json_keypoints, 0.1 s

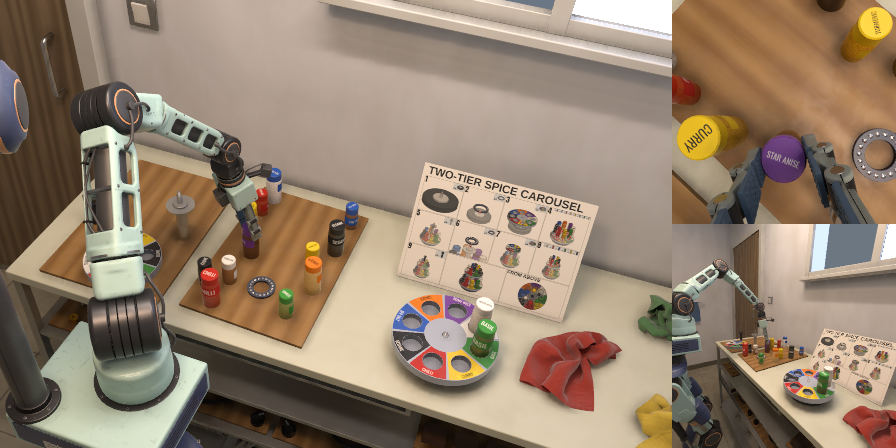R 582 30 109, 19 -14 -97, -57 -82 0, 40. Base. Camera -556 -506 1302, 70 19 -68, 32 -94 6
{"arm": {"points": [558.8, 45.9, 225.2, 598.6, 54.1, 108.5, 565.0, 5.0, 108.7]}, "base": [0.0, 0.0, 0.000]}

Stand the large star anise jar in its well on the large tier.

{"arm": {"points": [558.7, 45.7, 240.3, 596.4, 50.9, 123.6, 567.2, 8.3, 123.6]}, "base": [-0.2, -0.2, 0.000]}
